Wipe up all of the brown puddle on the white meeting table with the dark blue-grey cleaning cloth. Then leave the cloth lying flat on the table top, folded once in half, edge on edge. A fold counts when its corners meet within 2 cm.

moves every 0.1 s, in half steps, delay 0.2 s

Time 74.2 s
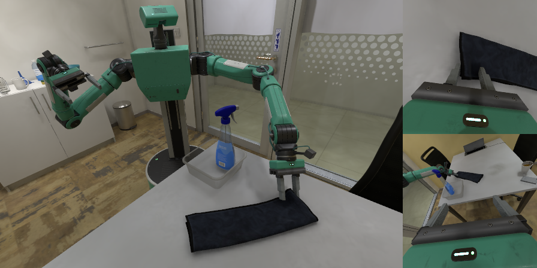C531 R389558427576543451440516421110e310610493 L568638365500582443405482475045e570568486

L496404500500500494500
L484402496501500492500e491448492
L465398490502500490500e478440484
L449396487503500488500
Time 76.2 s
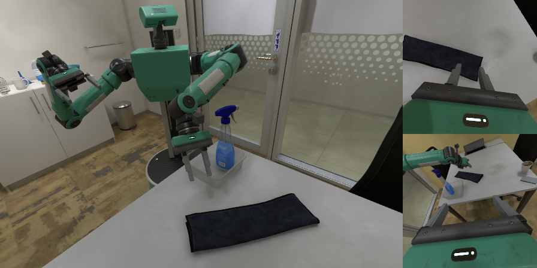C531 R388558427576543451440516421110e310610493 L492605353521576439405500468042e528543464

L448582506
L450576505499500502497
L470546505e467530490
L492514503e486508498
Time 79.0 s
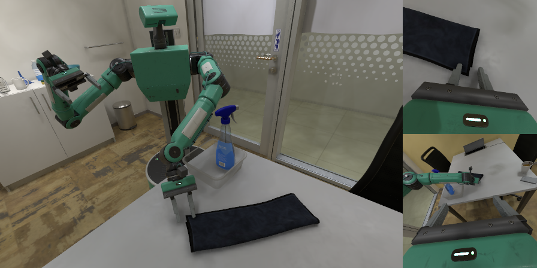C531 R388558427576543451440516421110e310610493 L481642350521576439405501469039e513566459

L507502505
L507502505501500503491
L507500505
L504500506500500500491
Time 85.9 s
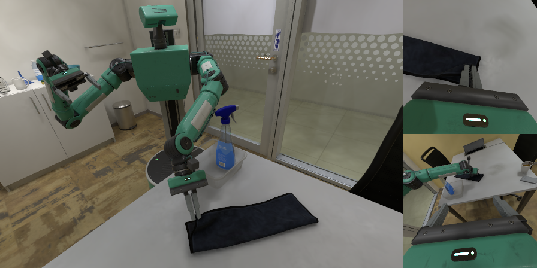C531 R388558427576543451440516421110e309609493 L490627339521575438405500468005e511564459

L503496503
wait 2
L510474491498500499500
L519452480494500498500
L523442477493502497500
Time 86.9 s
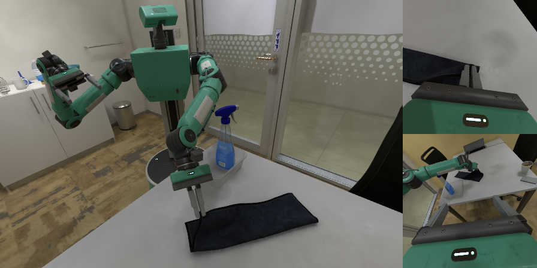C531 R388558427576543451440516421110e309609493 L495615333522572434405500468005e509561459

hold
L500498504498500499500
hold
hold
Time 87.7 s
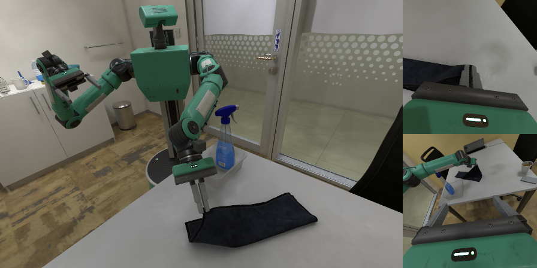C531 R388558427576543451440516421110e309609493 L497609331522568430405501470005e510559459

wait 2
L492522508
L482546512497502501500
L478556517499504502500
L480552522502502501500
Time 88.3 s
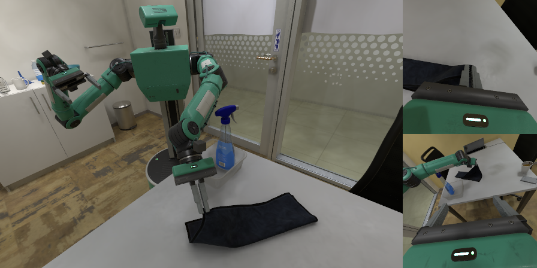C531 R388558427576543451440516421110e309609493 L496612332522568430405500470005e510561459

L479550530504500502500
L477548534506498502500
L481546535506498502500
L482544533506498502500
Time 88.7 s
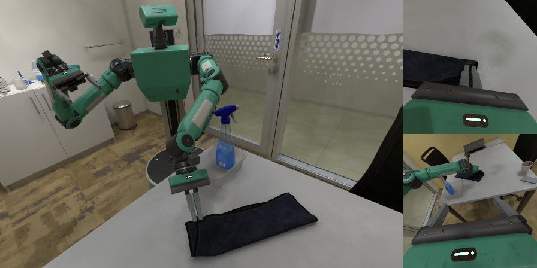C531 R388558427576543451440516421110e309609493 L491624336521569431404500471005e511564459

L484538528507498503500
L485536526507498503500
L485536524508498501500
L490534524508498501500
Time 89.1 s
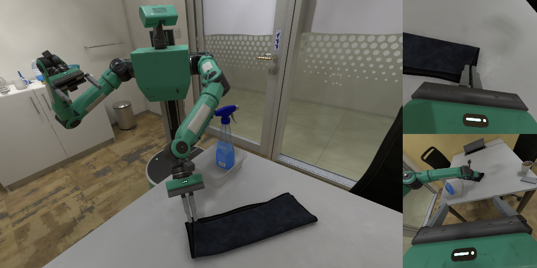C531 R388558427576543451440516421110e309609493 L486634342521573434405500469005e512566459

L493520517
hold
hold
L502498512
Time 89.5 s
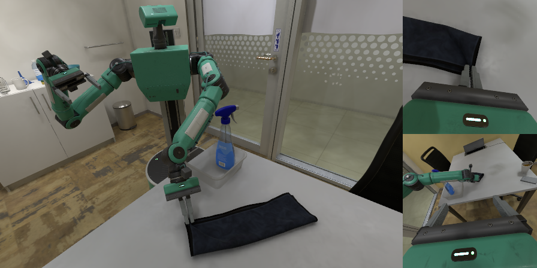C531 R388558427576543451440516421110e309609493 L484640345521575438405500468005e511568459

L501498518
L501498522
L501498524e513488501
L502498516499498502500e503492499
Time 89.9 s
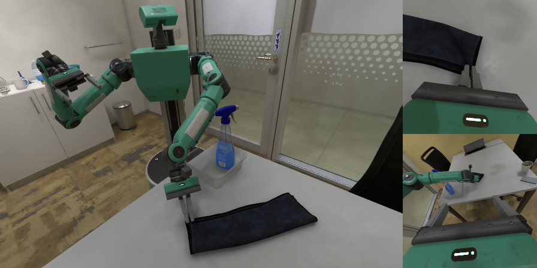C531 R388558427576543451440516421110e309609493 L484640347521575438405500468005e514566460

hold
L500500504502500501500
L501500503
L501498503
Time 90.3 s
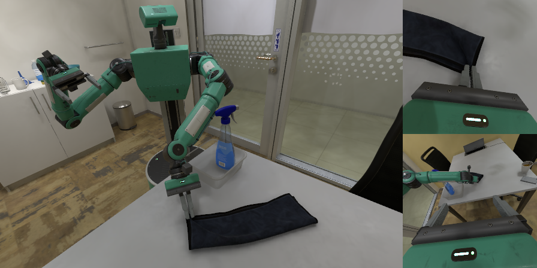C531 R388558427576543451440516421110e309610493 L484639350521575438405499468005e516564460

hold
L501496503500500500506
hold
L501498503500500500510
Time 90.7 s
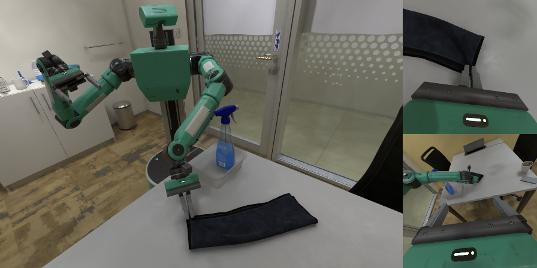C531 R388558427576543451440516421110e309610493 L484640350521576438405500468006e515564460

L502494501498502499500
L500486500498502499512
L500478500498504499500
L498474499498506499511
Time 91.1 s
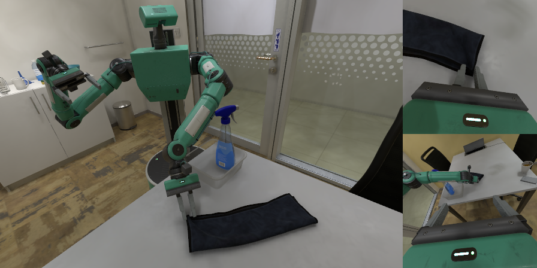C531 R388558427576543451440516421110e309610493 L484639349521575438405500469030e516564460

L499470497498506499500
L501472498498506499500
L502482501
hold
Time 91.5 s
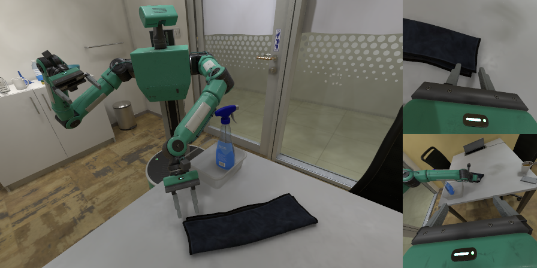C531 R388558427576543451440516421110e309610493 L483634348519574436404500472044e517560460

hold
hold
L507454509501498503500
L515410515501496503500
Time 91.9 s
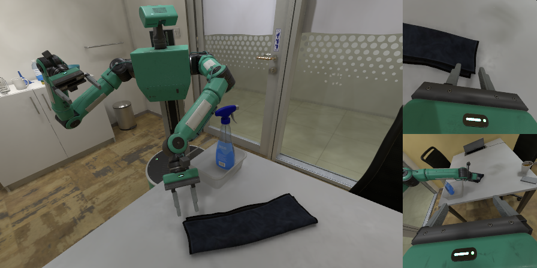C531 R388558427576543451440516421110e309610493 L483632348518574436404500473044e518560460

L521390518502496501500
L523398518504496502500
L535400515504496502500
L553404514504498502500e534450517
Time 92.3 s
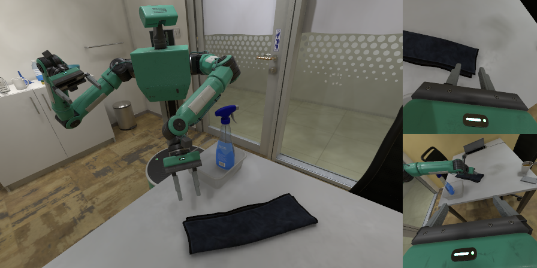C531 R388558427576543451440516421110e309610493 L487612352519576437404499471044e525548463

L571412513504498502500
L585422510504500502500
L596438510504500502500
L603452513504500502500
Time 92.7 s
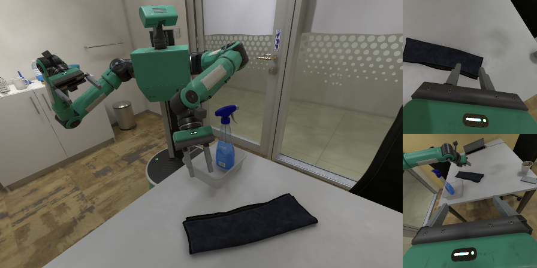C531 R388558427576543451441516421110e309610493 L501593354519577440405499470044e535538468

L608470517504498502500
L612482522
L612496523
L613504526e558508533
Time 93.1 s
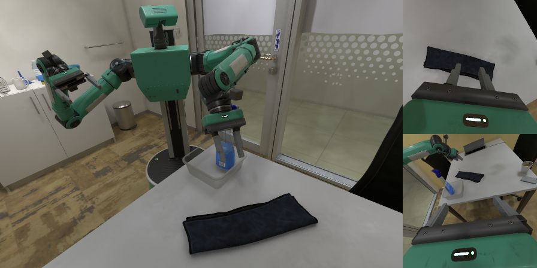C531 R388558427576543451440516421110e309610493 L524586357518579441405499469044e550536475

L610518527503498499500e551512533
L604528527e547520528
L591546526502498501500
L576560526502498501497
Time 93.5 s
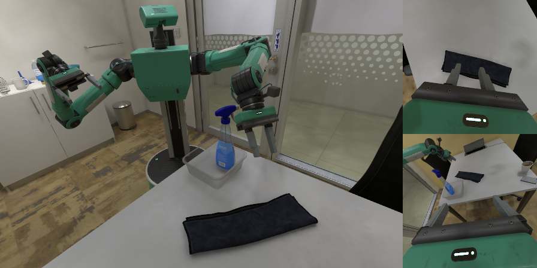C531 R388558427576543451440516421110e309609493 L547590362519580442405500468044e563538483

L560570523
L549576523
L543580522
L543582522502498501500
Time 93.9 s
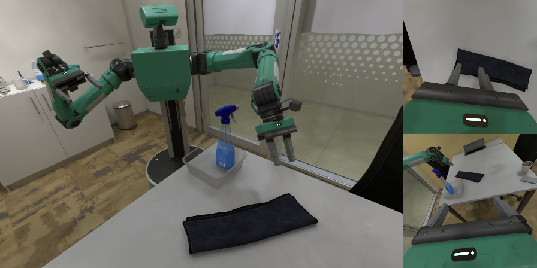C531 R389558427576543451440516421110e309610493 L562605367519580443405500468041e570546488

L541584522e509534504
L539576521
L522546514
L506514507
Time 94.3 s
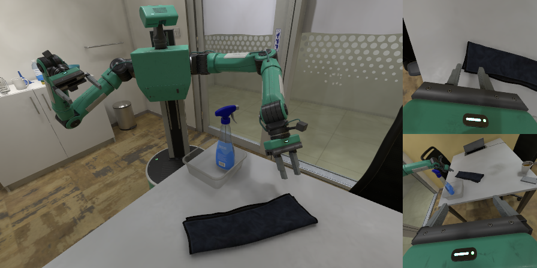C531 R389558427576543451440516421110e310610493 L571623371519581444406500467041e574553491

hold
hold
hold
hold
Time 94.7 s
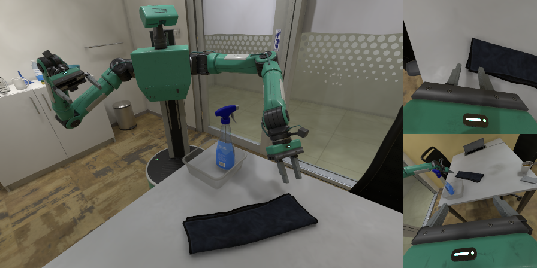C531 R389558427576543451440516421110e309610493 L572625372520581444406500467041e574554491

L499496502
L497496501
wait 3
L502524494500498500500
L503548488500496500500
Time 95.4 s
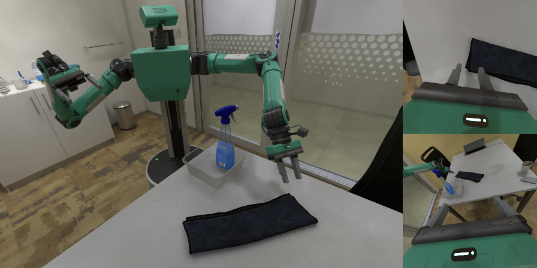C531 R389558427576543451440516421110e309610493 L571625372520581444406500467041e574554491

L500556489
L499546493
L500540500500500500500
L499534502
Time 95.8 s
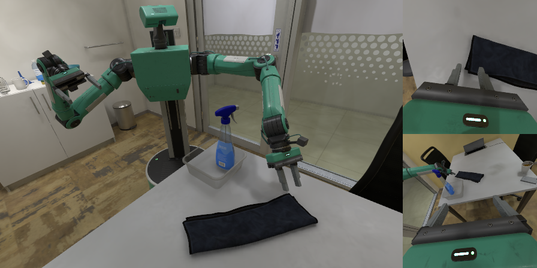C531 R389558427576543451440516421110e310610493 L572635369521581445406500465041e571560487

L499518502
hold
hold
L501498503
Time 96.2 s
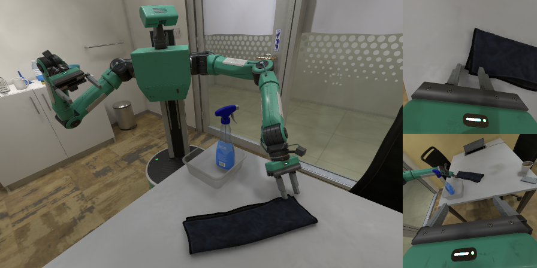C531 R389558427576543451440516421110e309610493 L572641369520581445406500465041e570562486

L501500503
L499500502
L497500501
L495500502500500500490
L495500502
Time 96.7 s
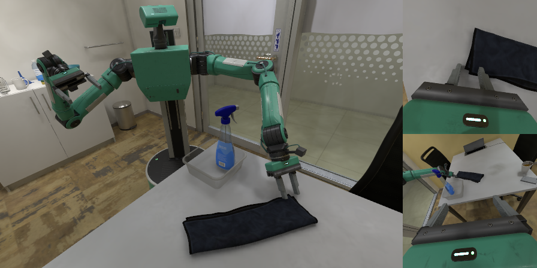C531 R389558427576543451440516421110e309610493 L572641369520581445406500465041e570563486

L496500500500500500483
L497500501
L497498501500500500490
L496500500
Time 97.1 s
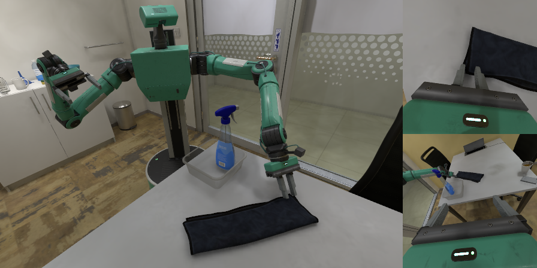C531 R388558427576543451440516421110e309610493 L571641369520581445406500465023e569563486

L496500500500500500493
L497500501500500500493
hold
hold
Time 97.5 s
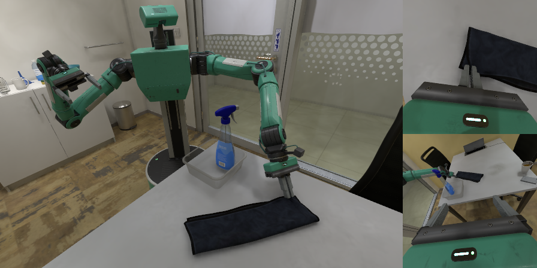C531 R388558427576543451440516421110e309610493 L570641369520581445406499465004e569563485

hold
hold
hold
hold
hold
hold
hold
hold
hold
hold
hold
hold
hold
L499502502
hold
L499500502
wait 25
L499502502
hold
L499500502
hold
hold
hold
hold
hold
hold
L504478491
L507454479500504500500
L505440474
L505440474501504498500
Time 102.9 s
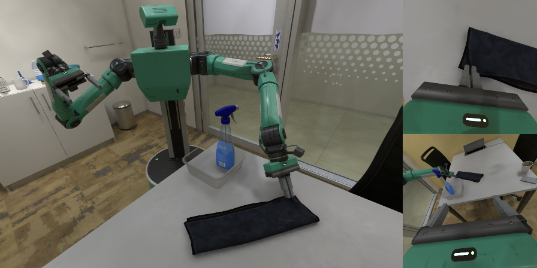C531 R389558427576543451440516421110e309610493 L571638367520581445406499465004e568562485

L505444472501504498500
L504446469
L502446468502502501500
L502448468502502501500
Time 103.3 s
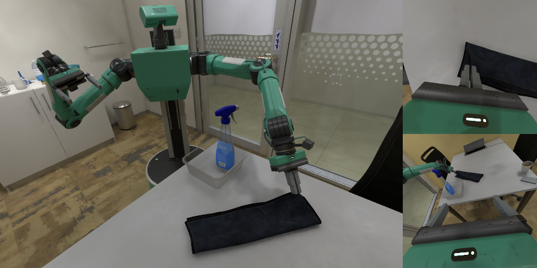C531 R389558427576543451440516421110e309610493 L572627360519581445405500468004e564560481

L499468482
hold
L501496503
hold
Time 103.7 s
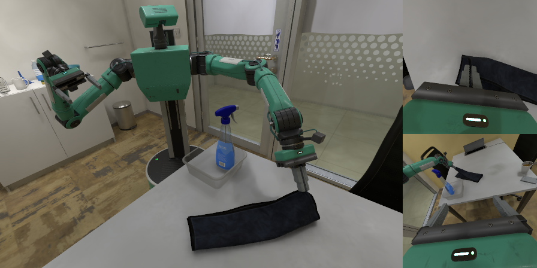C531 R388558427576543451440516421110e309610493 L572619355517582446405500469004e559559477

hold
hold
hold
hold
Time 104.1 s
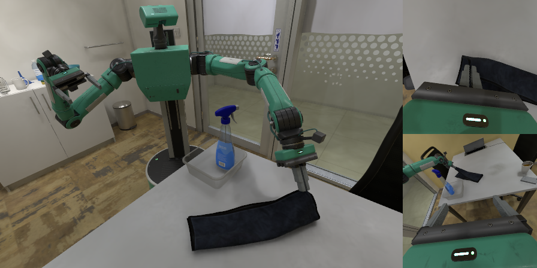C531 R388558427576543451440516421110e309610493 L572619355518582445405500469004e559559477

hold
L501516518500502500500
L504534532500504500500
L509542536500504500500
L508542534
L505542530498502499500
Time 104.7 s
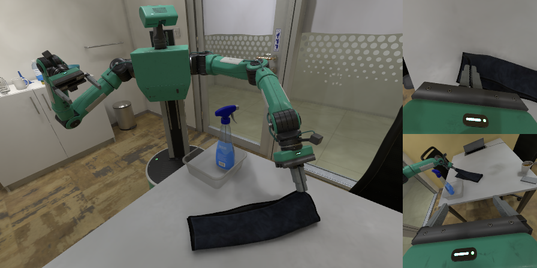C531 R389558427576543451440516421110e309610493 L573624359517582445404500471004e565560481

L504540526498504499500
L504538521
L503536519
L501534513
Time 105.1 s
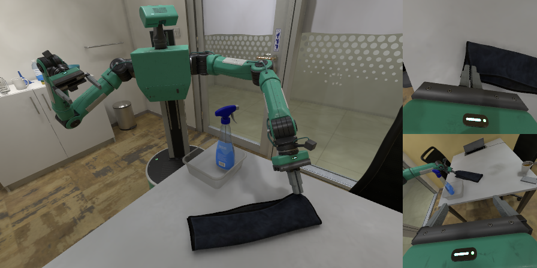C531 R389558427576543451440516421110e309610493 L574633364516581444404500473004e569563485

L502528510
L500514504
L501502503498500499500
L499498502
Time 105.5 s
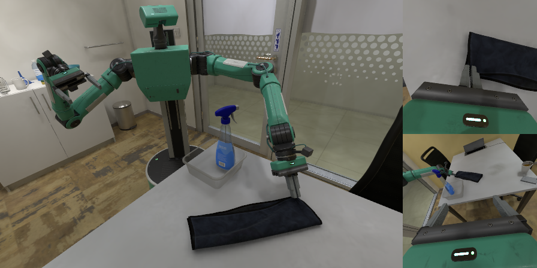C531 R389558427576543451440516421110e309610493 L575640367516581444404500473004e569566486

hold
hold
hold
L498498504500500500508
hold
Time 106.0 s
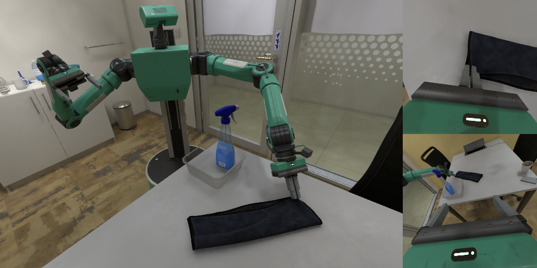C531 R389558427576543451440516421110e309610493 L575640366516581444404500473004e570566486

hold
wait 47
L499496502500500500512
hold
hold
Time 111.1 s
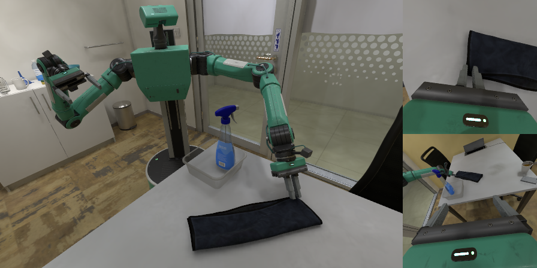C531 R389558427576543451440516421110e309610493 L575640367516581444404501473013e570566486

L499498502
L499494502500500500504
L500476500e495488496
L500456500499500502500e499478497
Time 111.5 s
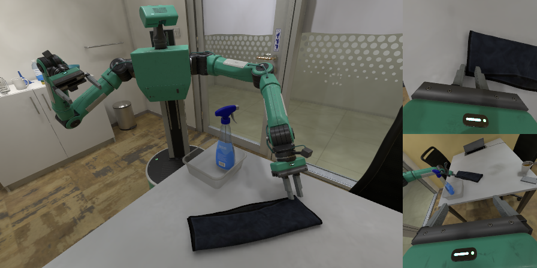C531 R389558427576543451440516421110e309610493 L575640366516581444404501473028e570565486

L499436502
L498426510498500499511
L495418526496500498500
L491414542496500500510
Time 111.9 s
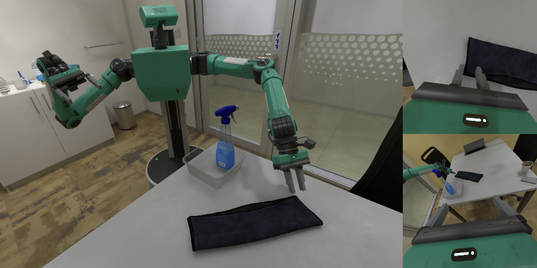C531 R389558427576543451440516421110e309610493 L575628367516581443404500473039e572559488

L487412551494500500500
L484412552494500498510
L484414552496500498500
L486420548496500500500e524466545
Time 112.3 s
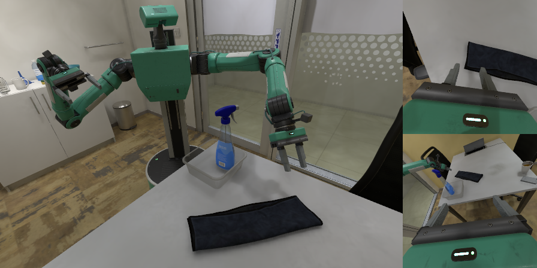C531 R389558427576543451440516421110e309610493 L572609376517578440404500473059e581549500

L493450532e514480528
L497482512
hold
hold
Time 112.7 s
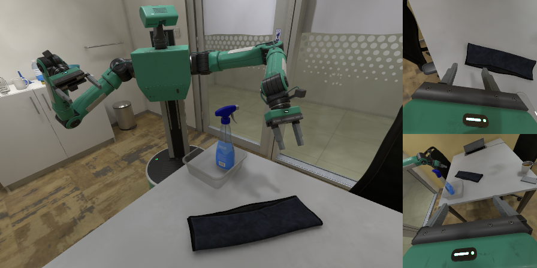C531 R389558427576543451440516421110e310610493 L570598383517577438404499473059e585545507

hold
hold
hold
hold
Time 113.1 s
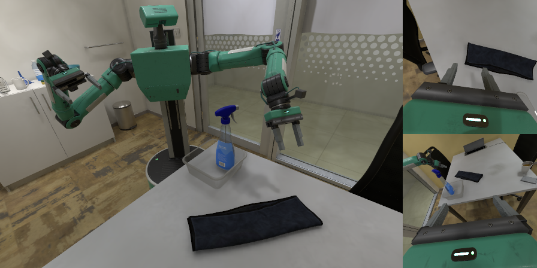C531 R389558427576543451440516421110e310610493 L570599383516577438404499473059e585545506

hold
hold
hold
hold
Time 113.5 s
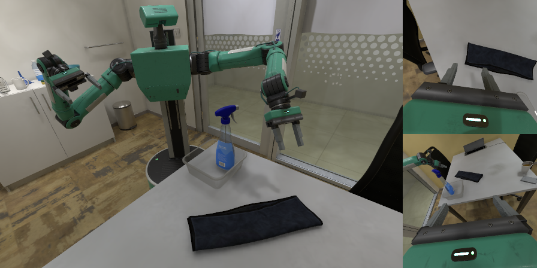C531 R389558427576543451440516421110e310610493 L570599383516577438404499473059e585545506

hold
hold
hold
hold
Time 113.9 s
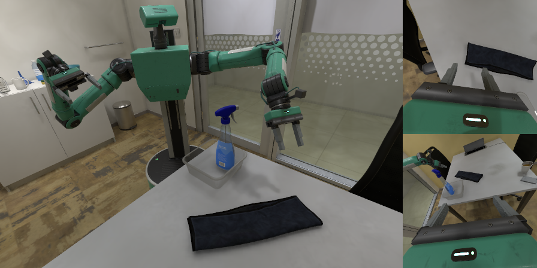C531 R389558427576543451440516421110e310610493 L570599383516577438404499473059e585545506

done
